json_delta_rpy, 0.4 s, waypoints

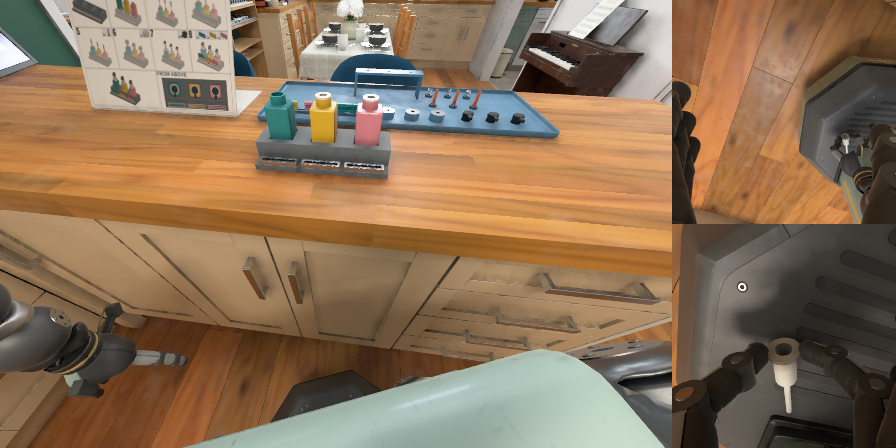R 50 144 289, 0 -1 -100, 37 -93 1, 21, tips 0 -20 145, 23 84 142, 0 18 146, -23 89 140. L 298 362 639, 0 0 -100, 0 -100 0, 126, tips 0 76 145, 23 -74 147, 0 -74 147, -23 -74 147. Base. Camera 128 -14 1189, 65 -15 -75, -22 -98 0

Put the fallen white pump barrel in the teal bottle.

{"right": {"position": {"x": 38.1, "y": -11.5, "z": 24.0}, "rotation": {"roll": 0.1, "pitch": 0.0, "yaw": 0.0}, "grip": 0.04, "thumb": {"thumb_x": 0.0, "thumb_y": 6.4, "thumb_z": -2.0}, "index": {"index_x": 0.0, "index_y": -5.7, "index_z": 3.3}, "middle": {"middle_x": 0.0, "middle_y": -9.5, "middle_z": -2.9}, "ring": {"ring_x": 0.0, "ring_y": -0.5, "ring_z": 0.7}}, "left": {"position": {"x": 0.0, "y": 0.0, "z": -0.1}}, "base": {"forward": 0.0, "left": -0.2, "turn_left": 0.0}}
